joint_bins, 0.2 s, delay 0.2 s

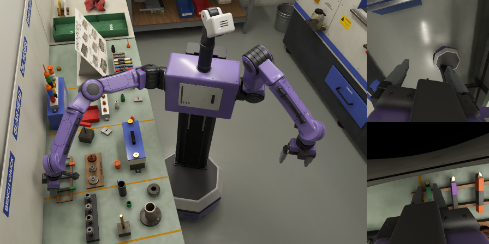R joints 110 53 33 58 -52 -68 86, 573 -592 38, 9 -24 -97, -93 -36 0, 26. L joints 161 -14 -43 116 46 -72 -33, 381 430 246, 0 0 -100, 0 -100 0, 94. Torso joints 774. Base. Camera 1181 0 1351, -64 -4 -76, -13 99 6

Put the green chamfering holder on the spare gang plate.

128 128 128 127 128 128 128 72 128 128 128 128 128 128 128 255 128 128 128 128
